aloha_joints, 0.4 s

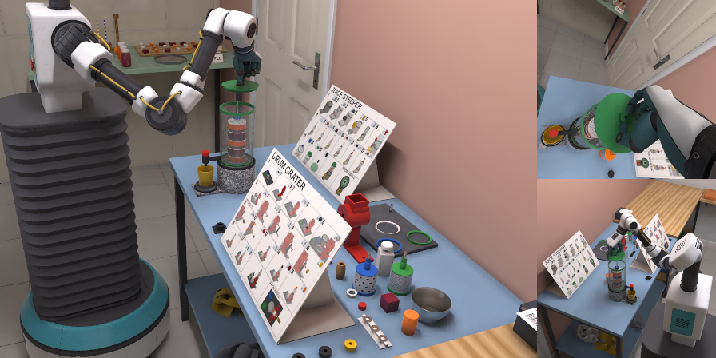R joints 46 46 109 83 -111 -19, 470 -328 345, 0 -1 -100, 58 81 -1, 10, tips 18 28 107, 19 61 109, 6 45 63, -10 43 56, -22 41 51. Torso joints 331. Base. Camera -179 -1769 822, 41 79 -45, 89 -45 4
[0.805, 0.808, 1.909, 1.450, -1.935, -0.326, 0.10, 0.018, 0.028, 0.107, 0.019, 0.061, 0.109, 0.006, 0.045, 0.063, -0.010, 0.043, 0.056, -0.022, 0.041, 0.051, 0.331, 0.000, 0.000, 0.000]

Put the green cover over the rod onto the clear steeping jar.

[0.761, 0.861, 1.926, 1.552, -1.900, -0.385, 0.00, 0.016, 0.035, 0.102, 0.021, 0.047, 0.101, 0.006, 0.045, 0.062, -0.010, 0.043, 0.056, -0.022, 0.042, 0.051, 0.331, 0.000, 0.000, 0.000]
